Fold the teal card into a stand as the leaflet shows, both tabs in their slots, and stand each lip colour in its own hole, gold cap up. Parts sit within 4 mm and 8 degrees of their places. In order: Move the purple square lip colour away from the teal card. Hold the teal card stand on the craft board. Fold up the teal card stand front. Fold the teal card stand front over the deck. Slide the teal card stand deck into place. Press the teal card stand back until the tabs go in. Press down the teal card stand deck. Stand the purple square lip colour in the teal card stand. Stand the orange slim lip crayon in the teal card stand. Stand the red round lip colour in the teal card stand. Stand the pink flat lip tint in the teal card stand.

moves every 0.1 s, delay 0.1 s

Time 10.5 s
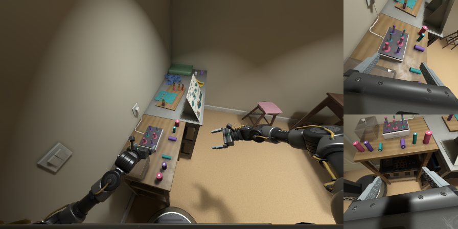C546 R569677360423561518518494598110e626586299 L458668344517566574598494483110e398642246

hold
B500500497
B500500490
B500500480
R501500499 B500500470
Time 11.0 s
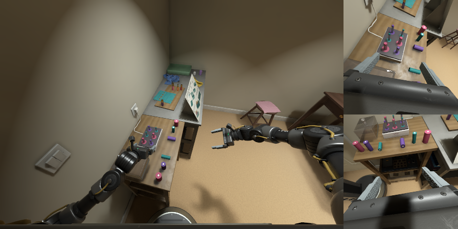C546 R569677360423562518518494598110e627586299 L459668344517566574598494483110e398642246

R502500499 B500500461
L502499500 B500500452
B500500444
R501500499 L501500500 B500500437
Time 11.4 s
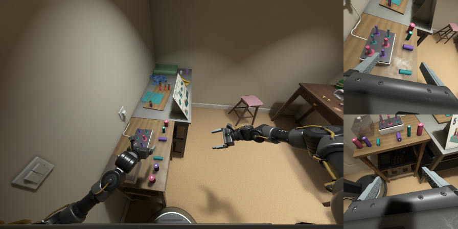C546 R569677359423562518518494598110e625586302 L459668344517566574598494483110e398642244

B500500432
B500500426
B500500422
L501499500 B500500420
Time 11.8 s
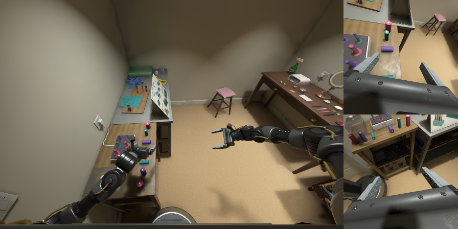C546 R569677359423562518518494598110e624586302 L459668344517566574598494483110e398642243

B500500418
B500500419
B500500419
B500500421
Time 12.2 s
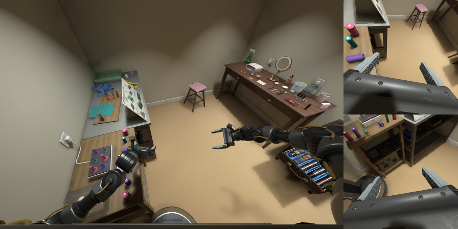C546 R569677359423561518518494598110e626586299 L459668344517566574598494483110e398643246

B500500425
B500500431
B500500436
L499500499 B500500443
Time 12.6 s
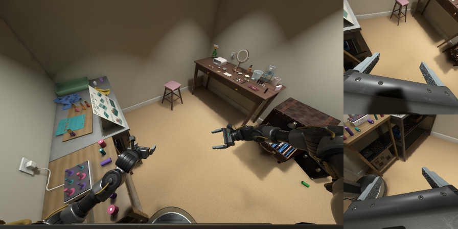C546 R569677359423561518518494598110e626586299 L459668344517566574598494483110e398643246

B500500450
B500500459
L499500500 B500500467
R499500501 L498500500 B500500477
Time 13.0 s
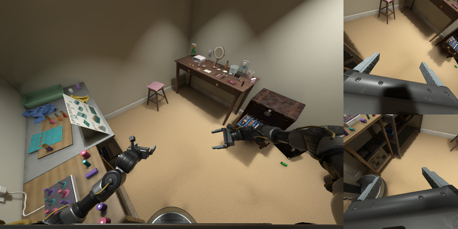C546 R569677359423561518518494598110e626586299 L459668344517566574598494483110e398643246

R498500501 B500500488
hold
R498499500 B500500499
L499500500 B500500498
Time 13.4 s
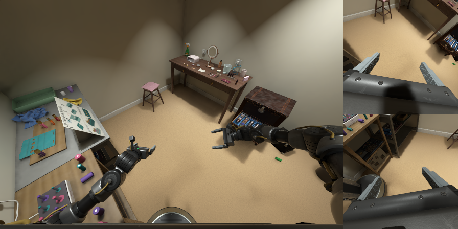C546 R569677360423561518518494598110e626586299 L458668344517566574598494483110e398642246

R500500500 B500500496
B500500494
B500500492
B500500491
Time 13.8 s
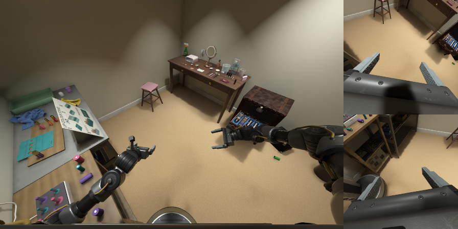C546 R569677360423561518518494598110e626586299 L458668344517566574598494483110e398642246

B500500490
B500500488
B500500487
B500500486
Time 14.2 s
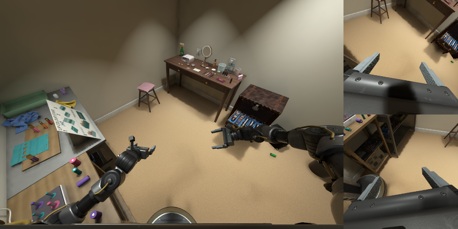C546 R569677360423561518518494598110e626586299 L458668344517566574598494483110e398642246

B500500486
B500500485
B500500484
B500500483
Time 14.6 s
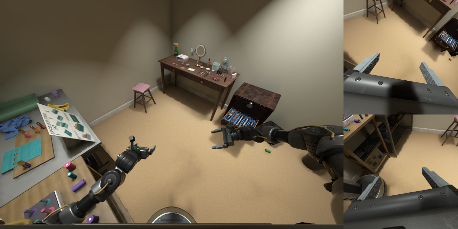C546 R569677360423561518518494598110e626586299 L458668344517566574598494483110e398642246

B500500483
B500500482
B500500482
B500500482
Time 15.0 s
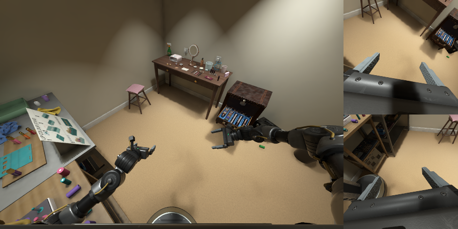C546 R569677360423561518518494598110e626586299 L458668344517566574598494483110e398642246

B500500482
B500500482
B500500483
B500500483
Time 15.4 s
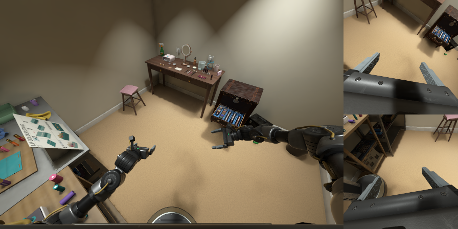C546 R569677360423561518518494598110e626586299 L458668344517566574598494483110e398642246

B500500483
B500500484
B500500486
B500500487
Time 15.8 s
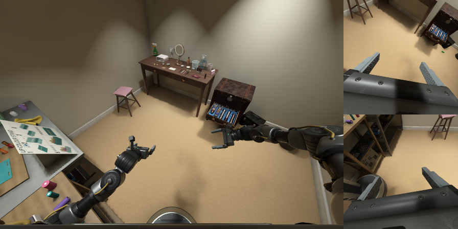C546 R569677360423561518518494598110e626586299 L458668344517566574598494483110e398642246

B500500487
B500500488
B500500490
B500500491
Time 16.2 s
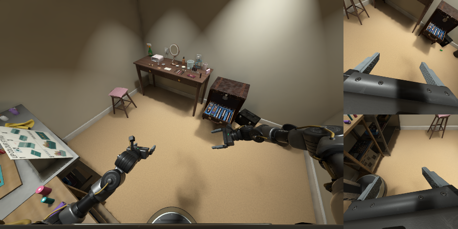C546 R569677360423561518518494598110e626586299 L458668344517566574598494483110e398642246

B500500492
B500500494
B500500496
hold
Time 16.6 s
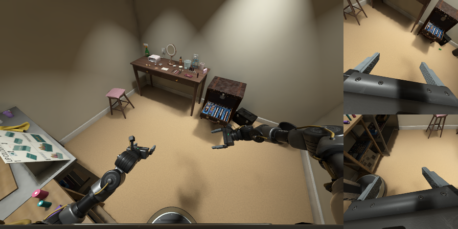C546 R569677360423561518518494598110e626586299 L458668344517566574598494483110e398642246

B500500499
hold
hold
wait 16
Le489494509
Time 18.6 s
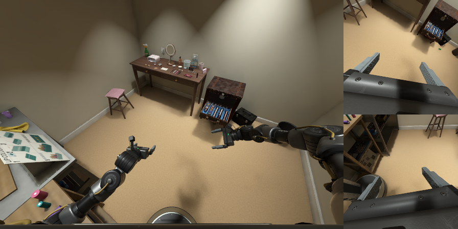C546 R569677360423561518518494598110e626586299 L458668344517566574598494483110e398642246

Le477487521
Le472481528
Le474479530
L500500500e477479530
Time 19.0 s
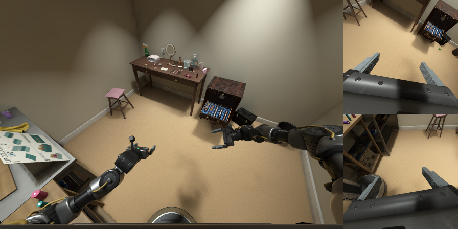C546 R569677360423561518518494598110e626586299 L458668344517565574598494483110e388636256

Le480478530
Le483478530
Le485477530
Le488477530
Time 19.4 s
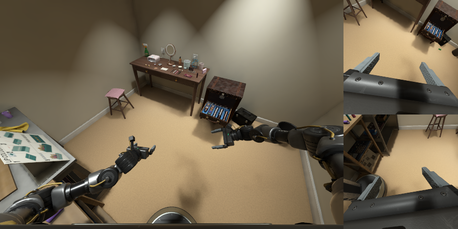C546 R569677360423561518518494598110e626586299 L458668344517565574598494483110e381626269

Le490476529
Le493477528
Le495477528
Le497482522
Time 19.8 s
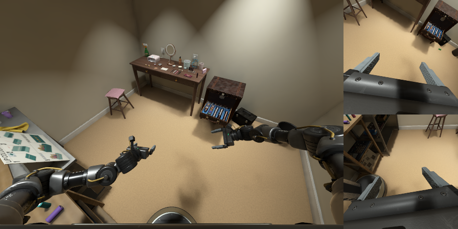C546 R569677360423561518518494598110e626586299 L458668344517565574598494483110e378619278

hold
hold
L500500499
hold
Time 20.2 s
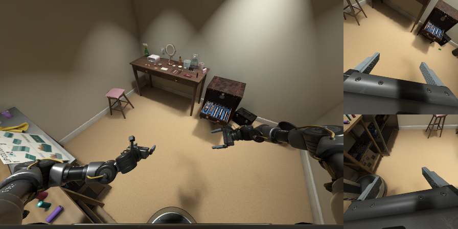C546 R569677360423561518518494598110e626586299 L458667344517566574598494483110e378614284

R500500500500500500496 L500500500500500500495
R497498500 L500498501500501500500
R493494501500500500485 L500496503500503500480
R485486502500501499500 L499490506501507499500
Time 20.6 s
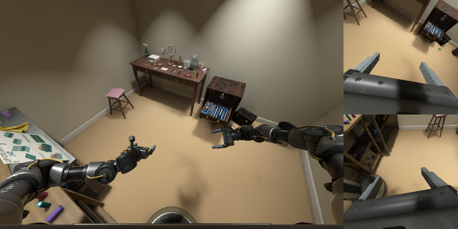C546 R568677360423561518518494598099e626586299 L458667344517566573598494482098e376613284

R477479503499501499484 L497485508502511498480
R468472504499501499500 L496480510502515498500
R463467505499501499483 L496477513502518498477
R461465505499501498500 L496476514502519498500
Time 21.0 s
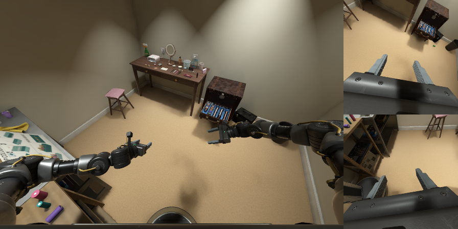C546 R557667361424563519520495598072e627579302 L458660348531563571593493465064e368603285

R460465505498501498487 L496476514502519498482
R459465505498501499500 L496476513502519498500
R459466505499502499491 L496477512502519498487
R459466505499502498500 L495477513503519498500
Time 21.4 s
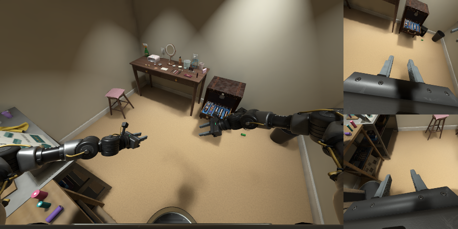C546 R540653363426565519522496598045e623571307 L456650354551560562580492441032e362591286

R459467505498501498495 L495478513503519498491
R457467506499501499500 L495478513502519497500e496478507
R457470506499501498500 L495479512502519497493
R457470506499502498500e472481519 L496479512503519498500
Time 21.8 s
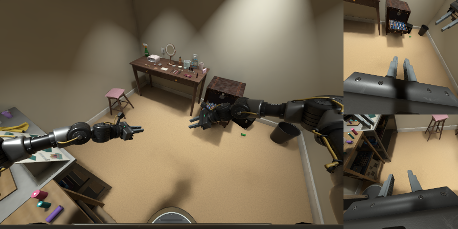C546 R523639366428567519524497597038e614564315 L454641359568555547561492421010e360582289

R457471505498502498500e468480520 L496481512503518498497
R456471505e467482518 L495481512502518498500
R455471506499501499500e464481516 L495481511502519498495
R459474506499502499500 L495481511502519498500
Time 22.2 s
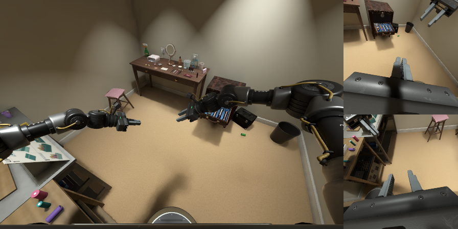C546 R504626368430569519526499597038e600556323 L452633364580552529538494408000e362576294

R464477505499502498500 L495483511503519498500
R474483503 L494483511503519498500
R483488502 L494483511502519498500
R492494501 L496484510502517498500
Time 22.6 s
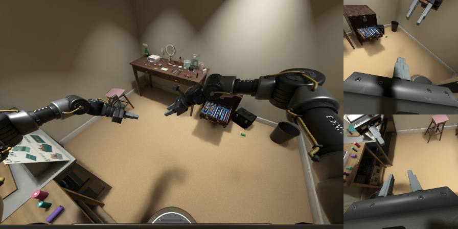C546 R491619370432571520528500596038e590552326 L449626369587548508510497401000e371570304

L497487509502515499500
L497490507502511499500
L498493504501507499500
L499497501500504500500
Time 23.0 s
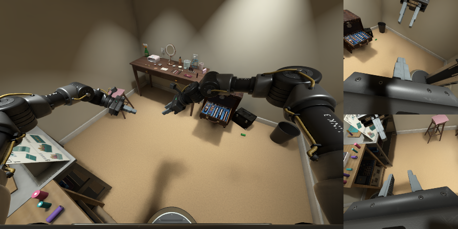C546 R489618370432571520528500596038e589551326 L447621372588546493492500400000e377565311

hold
hold
hold
L500500500
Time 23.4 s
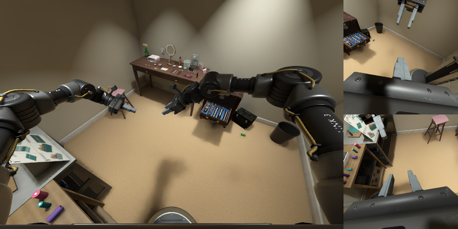C546 R489618371432570520528499596038e589551326 L447621373588546490489500401000e380563313

B495500500
B482500500
B467500500
B455500500
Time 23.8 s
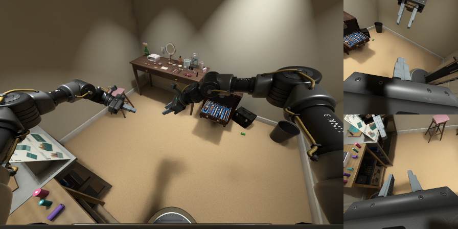C546 R489619370432571519528500596038e589551325 L447622372588546490489499401000e380563312

B447500500
B443500500
B445500500
B452500500
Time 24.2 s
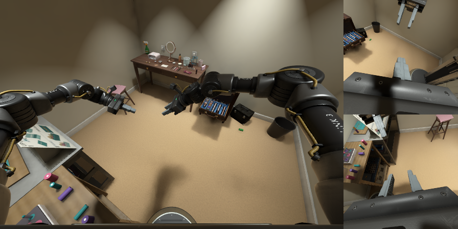C546 R489617370432570520527499596038e590551327 L447620372588546490489500401000e379563314

B463500500
R500507512498500500500 B480500500
B495500497
B505500487
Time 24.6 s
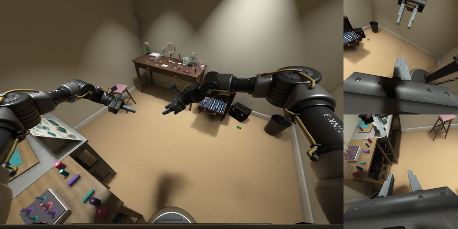C546 R489617371432571520528500596038e589551328 L447620373588546490489500401000e380564315

B512500472
R503499498 L503498498 B518499457
R505499499500501500500 B523499445
L506501503 B527499437
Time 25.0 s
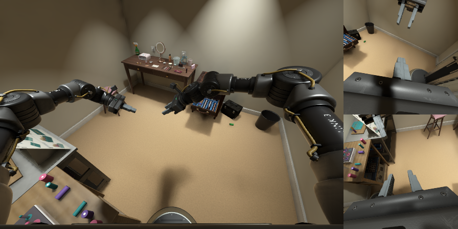C546 R490617371432571520528500596038e589551328 L448620373588546490489500401000e381564315

R503502503 B530498429
B530498427
B530498428
B528498434
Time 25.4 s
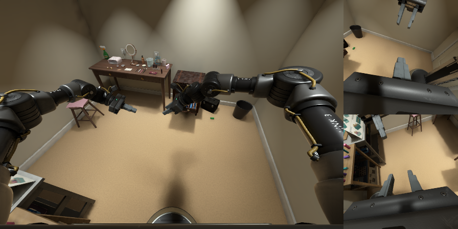C546 R490618370432571520528500596038e589551325 L448621372588546490489499401000e381563312

B525498440
B520499453
R498499499 B515499466
R496499498 L496499498 B509500481
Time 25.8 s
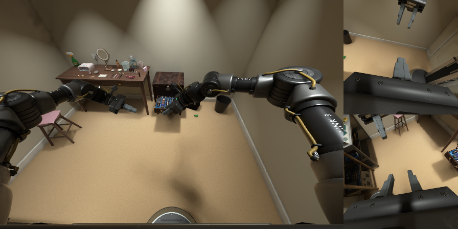C546 R489618370432571520528500596038e588551325 L448621373588546490489500401000e379563313

hold
R496498496 L496498496 B503500501
R498498497 B506500505
B509500507
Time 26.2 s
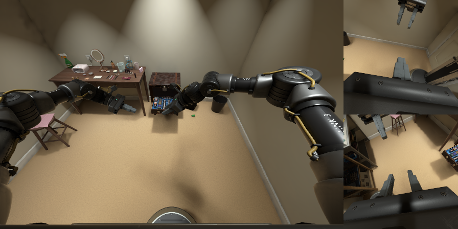C546 R489617371432571520528500596038e589551328 L447620373588546490489500401000e380563314

B512500510
B516500512
B520500515
B523500517
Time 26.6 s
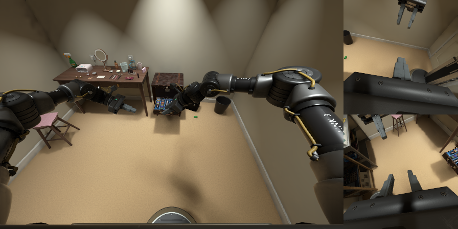C546 R489618370432571520528500596038e588551326 L447621373588546490489500401000e380563313

B526500520
R499500501500499500500 L499501500 B529500522
B533501524
B536501527
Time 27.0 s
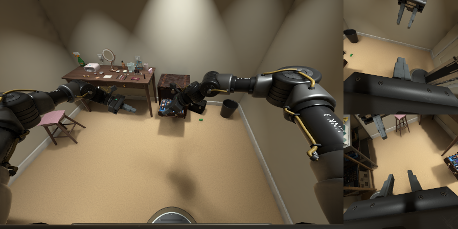C546 R489617371432571519527500596038e588551327 L447621373588546490489500401000e380564314

R499501501 B539501528
L499500501 B541501529
B544501532
B547501534
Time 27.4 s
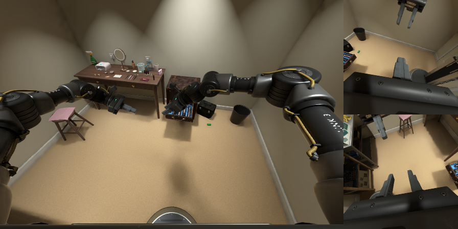C546 R489618371432571519527500596038e588551327 L447621373588546490489500401000e380563313

B550502536
B552502537
B554502538
B556502539
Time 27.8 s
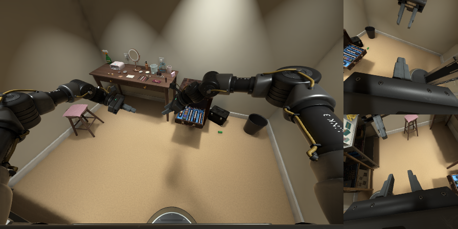C546 R489618370432571519528500596038e590551322 L447621373588546490489500401000e381563312

B558502542
L499500499 B560502542
B563503545
B563503546
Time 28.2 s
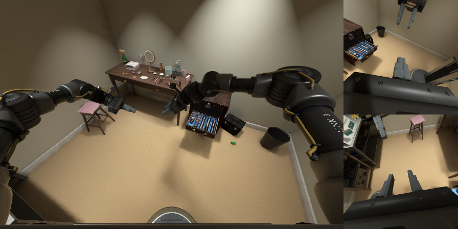C546 R489618371432571519528500596038e588551327 L447621373588546490489500401000e379563313

B565503546
B566503545
B569503548
B568503548
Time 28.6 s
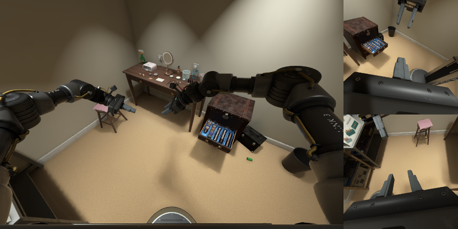C546 R489618370432571519527500596038e588551327 L447621372588546490489500401000e379563313

B569503549
B571504550
R498500500 B570504550
B571504550
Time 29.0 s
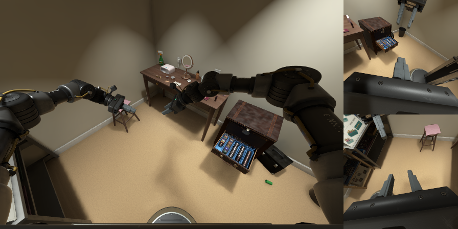C546 R489618370432571519527500596038e588551326 L447621372588546490489500401000e379563313

B571503549
B571503549
B571504551
B572504552
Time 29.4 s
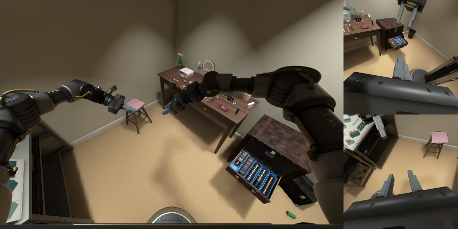C546 R489618370432571519528500596038e588551326 L447621372588546490489500401000e379563313

B571504549
B570503548
B569504548
B569504549
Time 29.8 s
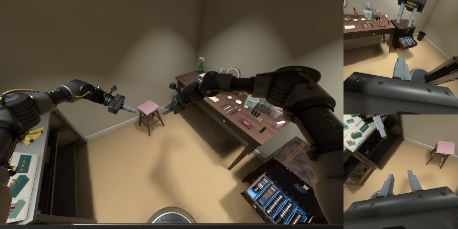C546 R489618370432571519528500596038e588551326 L447621372588546490489500401000e380563313

B567503547
B566503545
B565503546
B563503545
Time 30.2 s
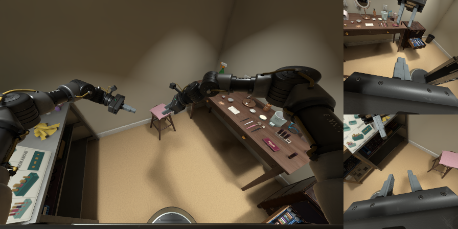C546 R489618370432571519527500596038e588551326 L447621372588546490489500401000e379563313

B562503543
B558503541
B556503539
B555503538
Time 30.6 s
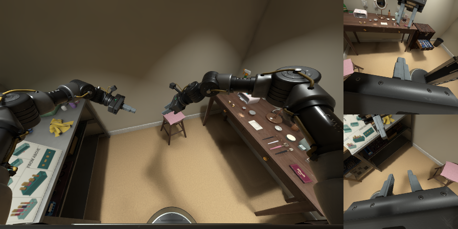C546 R489618370432571519527500596038e588551326 L447621372588546490489500401000e380563312

B554502536
R500500500 B550502533
B548502532
B546502531
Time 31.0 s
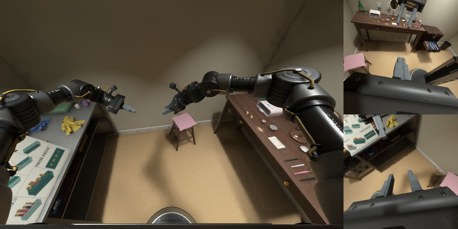C546 R489618370432571519527500596038e588551326 L447621372588546490489500401000e379563313

L500499499 B543501527
B539501525
B536501524
B534501522
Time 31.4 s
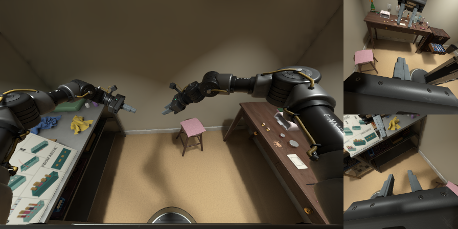C546 R489618370432571519528500596038e588551326 L447621372588546490489500401000e380563313

B531501519
B528501518
R501500499 B525500515
R501499499 L501499499 B521500511
